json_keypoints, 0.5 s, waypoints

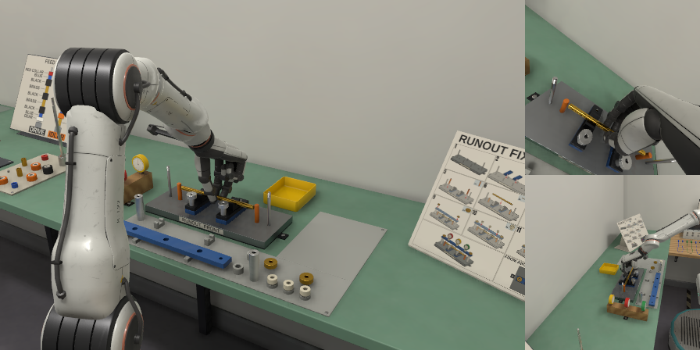R 661 199 47, 1 0 -100, 100 -2 1, 6, tips 22 53 176, 34 80 178, 10 81 178, -14 60 80, -31 59 72. Base. Camera -307 -487 651, 79 45 -42, 49 -87 0
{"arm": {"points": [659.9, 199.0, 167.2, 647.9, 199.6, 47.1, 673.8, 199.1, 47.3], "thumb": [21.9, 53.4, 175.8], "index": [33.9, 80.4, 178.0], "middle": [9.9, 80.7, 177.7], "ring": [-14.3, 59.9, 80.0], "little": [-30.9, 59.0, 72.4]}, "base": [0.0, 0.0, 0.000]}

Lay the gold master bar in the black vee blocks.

{"arm": {"points": [660.0, 198.8, 167.1, 643.0, 199.4, 47.0, 678.6, 198.7, 47.2], "thumb": [21.9, 47.5, 176.2], "index": [33.6, 86.0, 178.2], "middle": [10.0, 85.9, 178.0], "ring": [-14.5, 60.2, 81.9], "little": [-30.6, 58.9, 73.8]}, "base": [-0.1, -0.1, 0.000]}
